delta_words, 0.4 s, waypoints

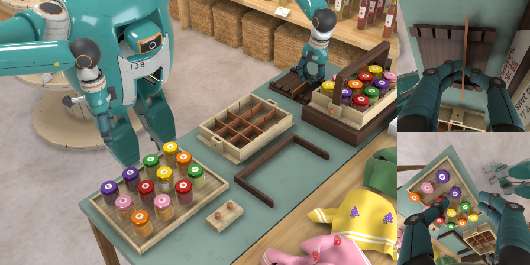R -297 717 860, 1 100 0, -21 0 98, 54, tips 0 -36 145, 12 35 146, -12 35 146. L 306 866 1253, -11 99 11, 68 15 -71, 0, tips 0 8 145, 12 -7 146, -12 -8 146. Base. Camera 1711, -5 65 76, 100 8 0

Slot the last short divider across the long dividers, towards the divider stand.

R right 0 tipaway 0 close 1t500500500i500500500m500500500 L up 12t500475485i500521490m500519491 B500500500
